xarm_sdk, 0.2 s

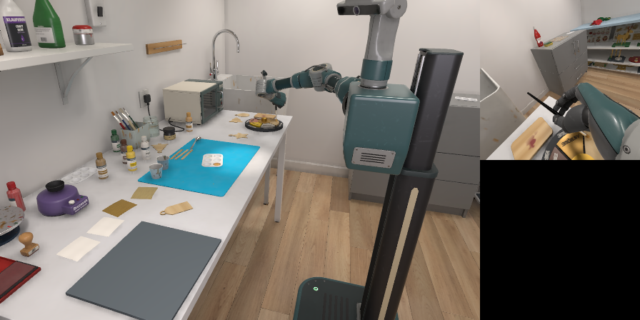R 462 -772 114, 28 -71 -64, -93 -37 0, 4, tips 15 38 124, 23 57 125, 6 56 125, -10 43 56, -22 42 51. Base. Camera 146 957 554, 26 -87 -41, -96 -29 1
arm.set_servo_cartesian([462.4, -771.8, 114.1, -179.8, -49.8, -68.4])
arm.set_gripper_position(32)
arm.move_thumb(14.8, 37.6, 124.5)
arm.move_index(23.3, 56.5, 125.1)
arm.move_middle(5.5, 55.9, 125.3)
arm.move_ring(-9.9, 42.7, 56.1)
arm.move_little(-21.9, 41.6, 50.7)
base.move(0.0, 0.0, 0.0)

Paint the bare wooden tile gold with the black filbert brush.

arm.set_servo_cartesian([464.7, -777.5, 119.7, -179.8, -49.9, -68.3])
arm.set_gripper_position(0)
arm.move_thumb(15.8, 52.6, 119.5)
arm.move_index(21.8, 48.5, 122.1)
arm.move_middle(5.3, 47.8, 121.5)
arm.move_ring(-10.0, 42.9, 56.1)
arm.move_little(-21.6, 41.7, 50.6)
base.move(0.1, 0.1, 0.0)
